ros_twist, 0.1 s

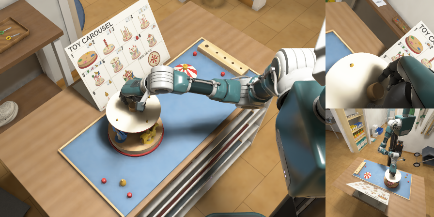R 478 -333 193, 1 -2 -100, 87 -50 1, 30, tips 15 16 124, 15 77 125, 6 44 73, -10 40 65, -22 40 58. Base. Camera 392 365 1193, -1 -56 -83, -100 2 1

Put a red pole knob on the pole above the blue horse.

twist: {linear: {x: 0.035, y: 0.060, z: 0.096}, angular: {x: 0.01, y: -0.04, z: 0.00}}
gripper: {position: 0.029}
thumb: {thumb_x: 0.000, thumb_y: 0.000, thumb_z: 0.000}
index: {index_x: 0.000, index_y: 0.000, index_z: 0.000}
middle: {middle_x: 0.000, middle_y: 0.000, middle_z: 0.000}
ring: {ring_x: 0.001, ring_y: 0.000, ring_z: 0.014}
little: {little_x: 0.000, little_y: 0.000, little_z: 0.000}
cmd_vel: {linear: {x: 0.000, y: 0.000}, angular: {z: 0.00}}
